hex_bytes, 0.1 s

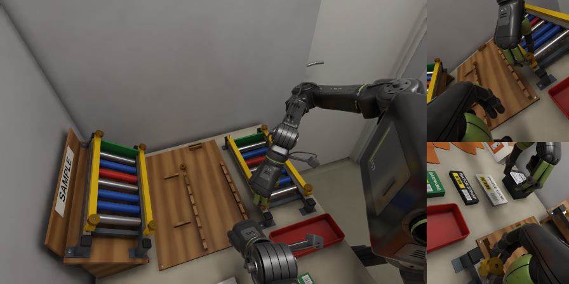R 126 685 423, 1 100 2, -64 2 -77, 19, tips 14 31 124, 24 65 125, 5 64 125, -10 43 56, -22 42 51. L 57 632 251, 0 100 1, 30 1 -95, 35, tips 15 -22 124, 24 -72 125, 6 -72 125, -10 -40 66, -21 -39 59. Base. Camera 782, -5 70 72, 100 6 0

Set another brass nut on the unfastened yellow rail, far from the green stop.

8047FD7F580080FA4FF4F800800800800800800800800800800800800800800800800800800800800800A40800800800800800800800800800800800800800800800800800800
